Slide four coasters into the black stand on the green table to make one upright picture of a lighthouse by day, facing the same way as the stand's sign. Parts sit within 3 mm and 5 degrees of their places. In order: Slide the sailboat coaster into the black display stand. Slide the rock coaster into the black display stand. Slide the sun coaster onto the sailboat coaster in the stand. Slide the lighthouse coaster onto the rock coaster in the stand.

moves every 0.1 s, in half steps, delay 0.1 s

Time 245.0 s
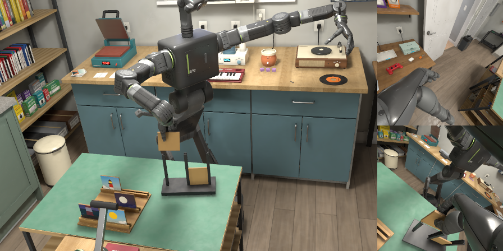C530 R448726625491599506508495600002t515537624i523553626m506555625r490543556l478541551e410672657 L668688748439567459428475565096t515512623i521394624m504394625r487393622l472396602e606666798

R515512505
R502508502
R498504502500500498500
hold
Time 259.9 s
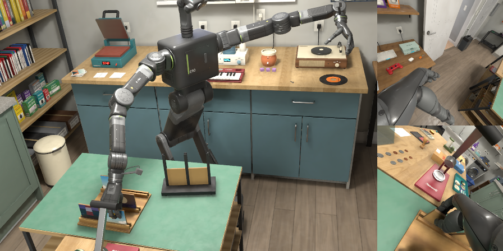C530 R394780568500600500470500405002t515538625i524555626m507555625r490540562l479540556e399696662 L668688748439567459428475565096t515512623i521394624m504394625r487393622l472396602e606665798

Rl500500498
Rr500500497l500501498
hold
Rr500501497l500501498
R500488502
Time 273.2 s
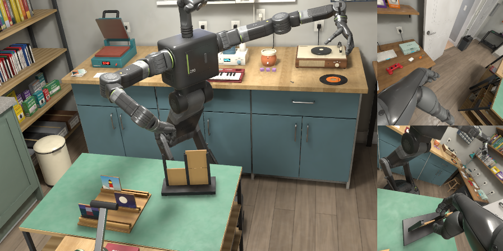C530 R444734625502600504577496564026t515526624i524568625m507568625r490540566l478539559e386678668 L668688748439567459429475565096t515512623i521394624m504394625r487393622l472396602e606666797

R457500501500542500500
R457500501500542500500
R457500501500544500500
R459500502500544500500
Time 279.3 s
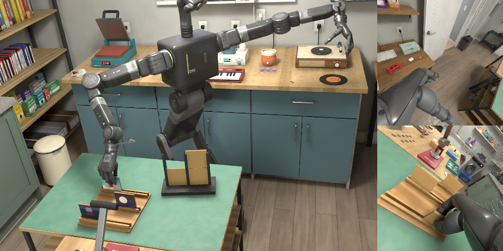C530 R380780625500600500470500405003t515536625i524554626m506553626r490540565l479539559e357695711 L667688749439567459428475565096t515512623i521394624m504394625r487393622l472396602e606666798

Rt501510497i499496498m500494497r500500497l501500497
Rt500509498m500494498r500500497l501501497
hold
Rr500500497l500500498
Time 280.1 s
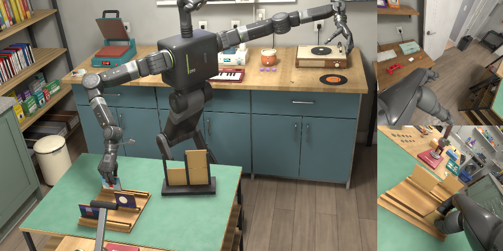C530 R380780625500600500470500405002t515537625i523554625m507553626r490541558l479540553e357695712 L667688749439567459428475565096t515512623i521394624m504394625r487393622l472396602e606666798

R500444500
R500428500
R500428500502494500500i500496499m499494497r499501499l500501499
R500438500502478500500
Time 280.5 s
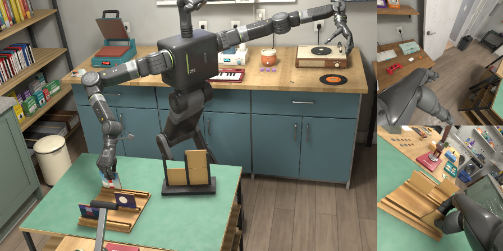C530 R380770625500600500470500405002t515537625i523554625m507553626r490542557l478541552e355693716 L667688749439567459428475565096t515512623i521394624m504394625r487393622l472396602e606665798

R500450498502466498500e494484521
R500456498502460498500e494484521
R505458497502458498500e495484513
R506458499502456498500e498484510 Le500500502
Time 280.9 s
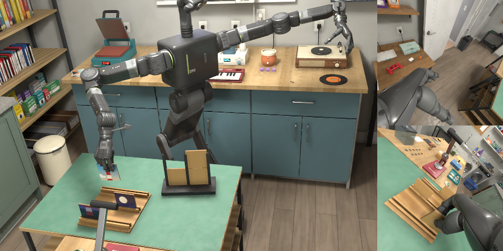C530 R380760625501600501491501400002t515537625i524554625m506553626r490542556l478542551e354690719 L667688749439567459428475565096t515512623i521394624m504394625r487393622l472396602e606666797

R509460498500456498500
R513460499500458498500
R516464499502458498500
R518464500502456498500
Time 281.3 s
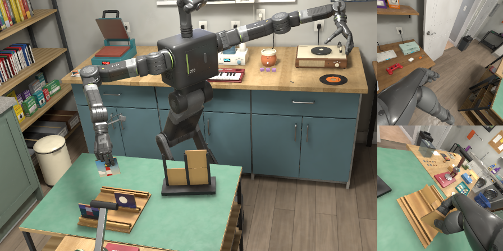C530 R382753625501600502520502402002t515537625i524554625m506553626r489542556l478542551e354688720 L667687749439567459428475565096t515512623i521394624m504394625r487393622l472396602e606666798

R520464500502456498500
R520466500502456500500
R525468499502458500500e504510480
R527472499502458498500e507514477 Le500498502
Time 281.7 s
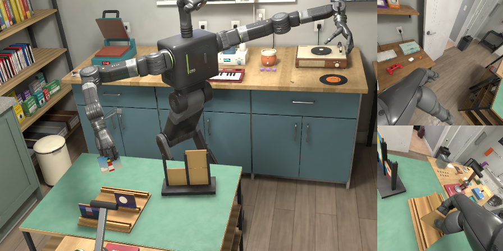C530 R386746625501600504547503412002t515537625i524554625m506553626r489542556l478542551e355688717 L667687749439567459428475565096t515512623i521394624m504394625r487393622l472396602e606666797

R529474500502458498500
R527474499502456498500
R529476500502456498500
R531476498502458498500
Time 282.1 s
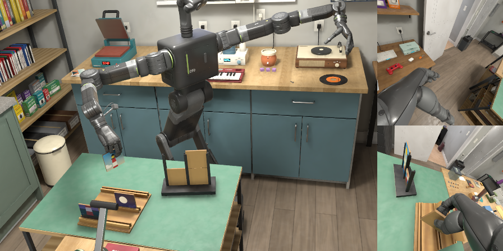C530 R391741625500600506570504429002t515537625i524554625m506553626r489542556l478542551e356690712 L667687749439567459428475565096t515512623i521394624m504394625r487393622l472396602e606665798

R531476498502458498500
R531478500502458498500
R531478500502458498500
R531478500502458498500
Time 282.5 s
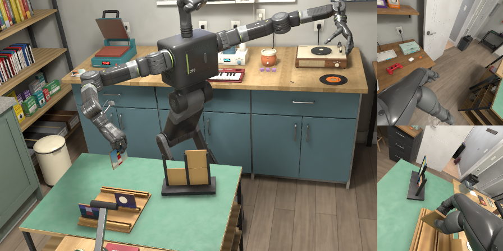C530 R397737625500600507587504452002t515537625i524554625m506553626r489542556l478542551e358688704 L667688749439567459428475565096t515512623i521394624m504394625r487393622l472396602e606665798

R529478500502458498500
R531476500502458498500
R531476500502458498500
R531476500502458498500
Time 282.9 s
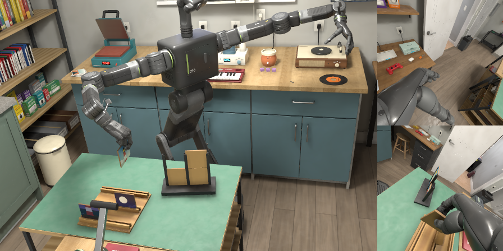C530 R403733625499600508597503478002t515537625i524554625m506553626r489542556l478542551e362686696 L667688748439567459428475565096t515512623i521394624m504394625r487393622l472396602e606665798

R531478500502456498500
R531478500502458498500
R531478500502458498500
R530478502502458498500t501510497
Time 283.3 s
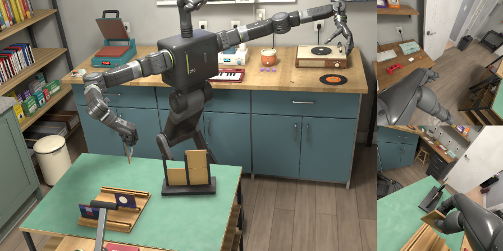C530 R409729625497600509600502507002t515537625i524554625m506553626r489542556l478542551e367684688 L667688748439567459428475565096t515512623i521394624m504394625r487393622l472396602e606665798

R532480503502458498500
R533480501502458500500
R533482501502458500500
R535484501502458498500
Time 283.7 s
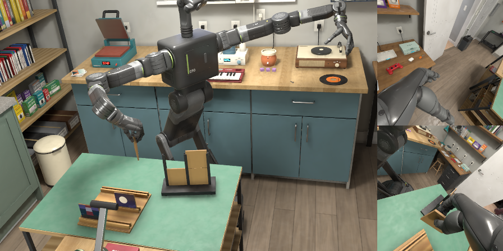C530 R415725625495599509594501534002t515537625i524554625m506553626r489542556l478542551e373682680 L667688748439567459428475565096t515512623i521394624m504394625r487393622l472396602e606665798

R534486503502458498500
R536488503502458498500
R536490501502456498500e542484466
R536494501502458498500
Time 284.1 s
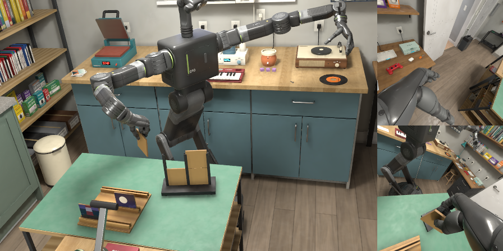C530 R423723625494599509578499562002t515537625i524554625m506553626r489542556l478542551e380679673 L668688748439567459428475565096t515512623i521394624m504394625r487393622l472396602e606665798

R538494502502458498500
R538496504502458498500
R538498502502456498500
R538498502500458498500
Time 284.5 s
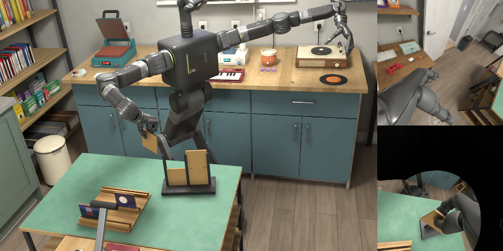C530 R429722626493599509560498580002t515537625i524554625m506553626r489542556l478542551e389677666 L668688748439567459428475565096t515512623i521394624m504394625r487393622l472396602e606665798

R540498502502458498500
R540498502502458498500e548476477
R538498502502458500500e552468476
R538498502500458498500e551460480
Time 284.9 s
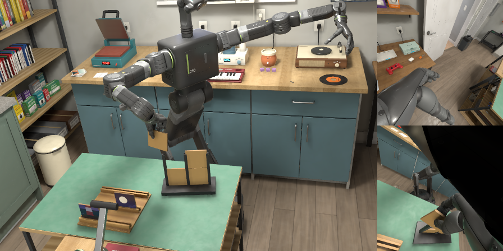C530 R437722626491599508535496593002t515537625i524554625m506553626r489542556l478542551e398674661 L668688748439567459428475565096t515512623i521394624m504394625r487393622l472396602e606665798

R542498505500460498500e553466480
R544500503500466498500e553472482
R544504503500476500500e548486484
R542510503e540496486
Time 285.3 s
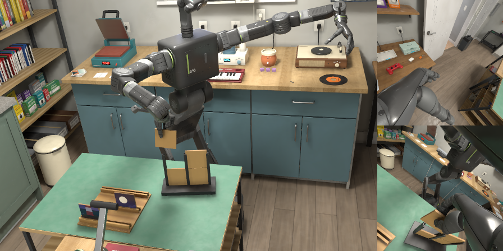C530 R446722626490599506511495599002t515537625i524554625m506553626r489542556l478542551e408669658 L668688748439567459429475565096t515512623i521394624m504394625r487393622l472396602e606665798

R530512502
R514510501500500498500
R502508500
R498504502
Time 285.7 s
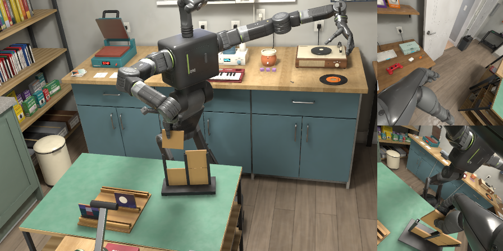C530 R451725626490599506508495600002t515537625i524554625m506553626r489542556l478542551e411669657 L668688748439567459429475565096t515512623i521394624m504394625r487393622l472396602e606665798

hold
hold
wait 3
R495498503
hold
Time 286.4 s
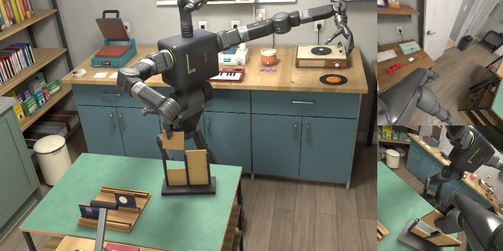C530 R451725626490599506508495600002t515537625i524554625m506553626r489542556l478542551e411669657 L668688748439567459428475565096t515512623i521394624m504394625r487393622l472396602e606665798

R495498503
hold
hold
hold
R499498506498498500500
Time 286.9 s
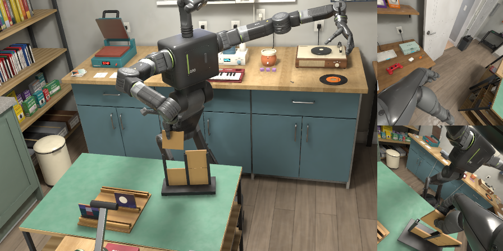C530 R451725626490599506508495600002t515537625i524554625m506553626r489542556l478542551e411669657 L668688748439567459428475565096t515512623i521394624m504394625r487393622l472396602e606665798

R498498508498496502500
R498502508498494502500
R497508505
R497520504498498500500
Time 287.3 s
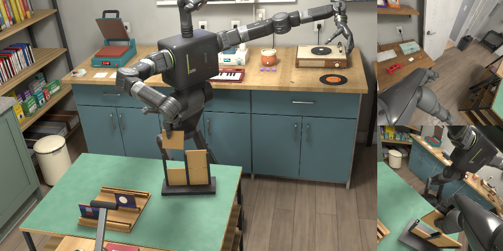C530 R451726627489599504505497600002t515537625i524554625m506553626r489542556l478542551e410669657 L668688748439567459429475565096t515512623i521394624m504394625r487393622l472396602e606665798

R498528502
R498528500
R498522500
R502514500
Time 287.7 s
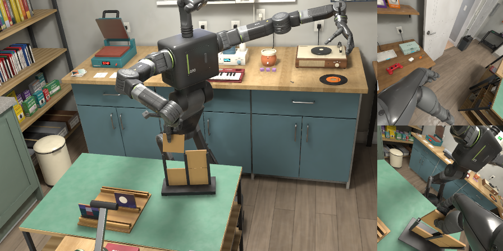C530 R451731627489599503505497600002t515537625i524554625m506553626r489542556l478542551e410671657 L668688748439567459428475565096t515512623i521394624m504394625r487393622l472396602e606665798

R506510501
R504510501
R498516502498500498500
R491518502499500494500
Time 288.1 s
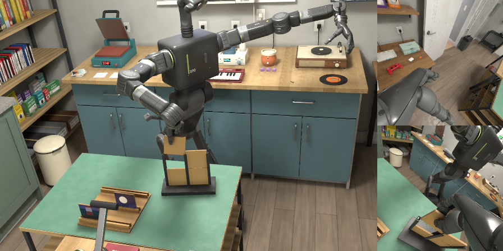C530 R452734627490599503505497600002t516537625i524554625m506553626r489542556l478542551e411672656 L668688748439567459429475565096t515512623i521394624m504394625r487393622l472396602e606665798

R487518501500500492500e489500504
R489510502500500492500e491498502
Re496498501
hold
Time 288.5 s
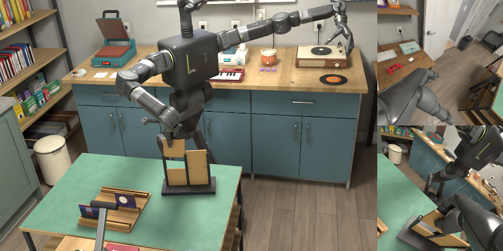C530 R451736627494600503505497600002t516537625i524554625m506553626r489542556l478542551e408673657 L668688748439567459428475565096t515512623i521394624m504394625r487393622l472396602e606665798

hold
hold
R494512501501500494500
R489526502500500490500
R485540501500500488500
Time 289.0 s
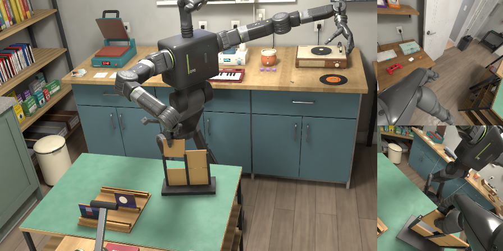C530 R451738627496600503505497600002t516537625i524554625m506553626r489542556l478542551e407674657 L668688748439567459429475565096t515512623i521394624m504394625r487393622l472396602e606665798

R489544502500500490500
R494548501499500496500
R498548500
R500540498500500502500
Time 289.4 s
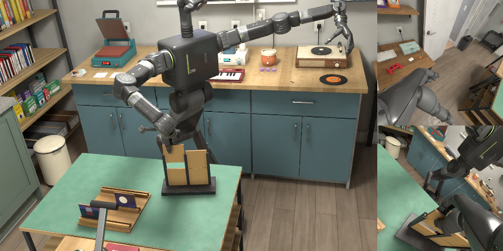C530 R449747627501600503504497600002t516537625i524554625m506553626r489542556l478542551e406678657 L668688748439567459428475565096t515512623i521394624m504394625r487393622l472396602e606665798

R498532500
R498520500500500502500
R498510502
hold
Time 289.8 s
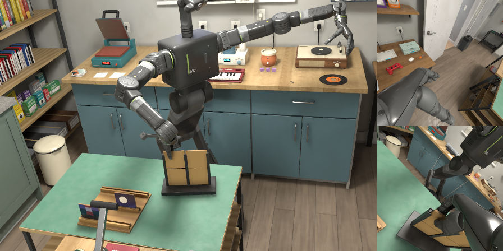C530 R450753627500600503505497600002t516537625i524554625m506553626r489542556l478542551e408680657 L668688748439567459429475565096t515512623i521394624m504394625r487393622l472396602e606665798

R498500502
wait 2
R498500502t500505498i499498499m500497498
R498502502t499500500i500499500m500500501
R498500502t500499500i500501500m500501500
Rt500499500i500502500m500502500
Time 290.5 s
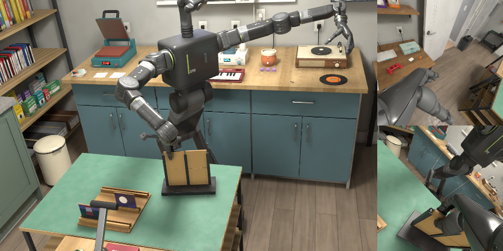C530 R450753627500600503505497600003t515535625i524554626m506554626r489542556l478542551e408680657 L668688748439567459428475565096t515512623i521394624m504394625r487393622l472396602e606665798

R498496500t500498500i500503500m500502500
R498494500t500497500i500503500m500503500
R498488502t500492500i500509500m500510500r500499502l500500502e502492498
R498482502t500488500i500513500m500515499r500498506l500499503e500484502
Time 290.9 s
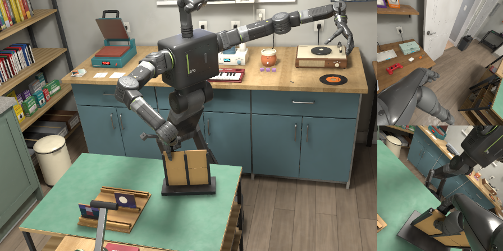C530 R450753627500600503505497600009t515533625i524557625m506557626r490542556l478542551e408680657 L668688748439567459428475565096t515512623i521394624m504394625r487393622l472396602e606665798

R498470502t500485500i500517500m500517499l501497504e498482502
R500458502t500483499i500517500m500517499l501498505
R499438504i500514500m500513500r500500502l500500503
R498424512t500493500r500500502l500500503
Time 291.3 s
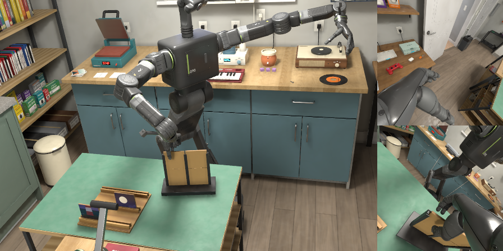C530 R450747627500600503504497600047t515515624i524578625m506578625r490540562l478539556e407676657 L668688748439567459429475565096t515512623i521394624m504394625r487393622l472396602e606665798

R501420535
R501430562r500500502l501500502
R504448587498502500500r500500502
R504466597498504500500e440492532
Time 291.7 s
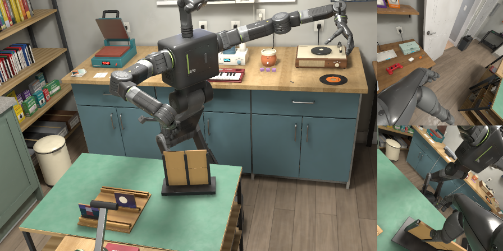C530 R450733635500600502504498600057t515511625i524583625m506583625r490540565l478539559e398673662 L668688748439567459429475565096t515512623i521394624m504394625r487393622l472396602e606665798

R504478597498504500500e449494530
R504484589498504500500
R504490568
R502492547
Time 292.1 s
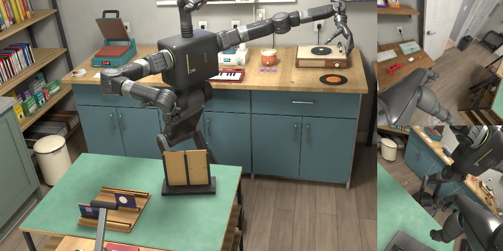C530 R451729653500600500507500600057t515511625i524583625m506583625r490540566l479540559e389672667 L668688749439567459429475565096t515512623i521394624m504394625r487393622l472396602e606665798

R501496525502502500500
hold
hold
hold
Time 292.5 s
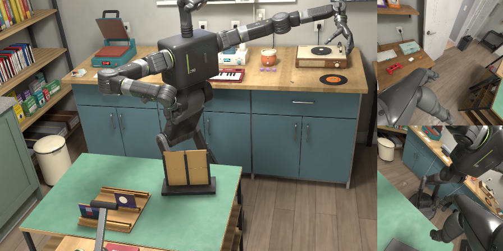C530 R452728657499600500508500600057t515511625i524583625m506583625r490540566l479540559e388673668 L668688748439567459429475565096t515512623i521394624m504394625r487393622l472396602e606665798

hold
hold
hold
hold
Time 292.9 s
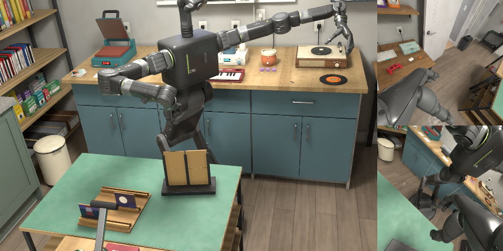C530 R452728657500600500508500600057t515511625i524583625m506583625r490540566l479540559e388673668 L668688748439567459428475565096t515512623i521394624m504394625r487393622l472396602e606665798

hold
hold
hold
hold
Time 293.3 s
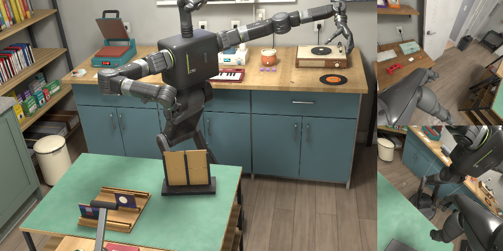C530 R452728657500600500508500600057t515511625i524583625m506583625r490540566l479540559e388673668 L668688748439567459428475565096t515512623i521394624m504394625r487393622l472396602e606665798

done
